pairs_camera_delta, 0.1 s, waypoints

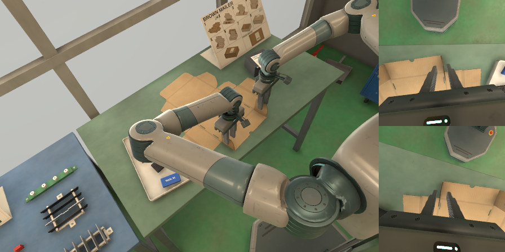R 344 -104 1181, 13 57 81, -69 64 -33, 32. L 175 52 1098, 13 57 81, -69 63 -34, 32. Base. Camera 1869, -13 -57 -81

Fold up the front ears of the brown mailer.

R: position x=+3 y=+12 z=+17 rotation rx=-0.2 ry=-0.4 rz=+0.3 grip=-32 | L: position x=+3 y=+11 z=+16 rotation rx=+0.4 ry=+0.3 rz=-0.3 grip=-32 | base forward=+0 left=+0 turn_left=+0.0
